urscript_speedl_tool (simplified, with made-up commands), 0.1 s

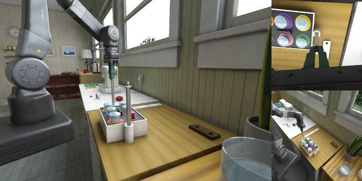R -132 65 761, 0 100 0, -52 0 85, 8. Base. Camera 298, 0 19 98, 100 1 0

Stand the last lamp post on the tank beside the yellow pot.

speedl(in_tool([0.000, 0.000, -0.020, 0.00, 0.00, 0.00]), a=5)
rq_move(254)
set_base([0.000, 0.000, 0.00])
